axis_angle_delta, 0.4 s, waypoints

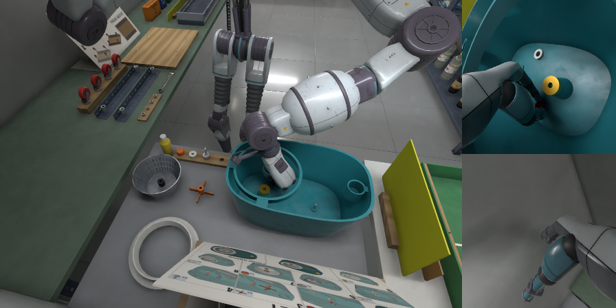R 727 -32 779, 68 60 -43, 70 -71 11, 119, tips 21 -14 152, 30 130 154, 6 130 155. L 501 336 30, -33 -15 -93, -32 -91 26, 5, tips 21 -40 153, 24 -77 154, 8 -54 85. Camera 973 385 749, -57 -26 -78, -38 92 -2

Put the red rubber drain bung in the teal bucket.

right position: 0.0 0.0 0.0; thumb: 0.0 0.0 0.0
left position: 0.9 -1.0 2.7; gripper: 0.0; thumb: 0.2 -0.9 -0.2; index: 0.1 0.7 -0.2; middle: 0.0 0.0 -0.5
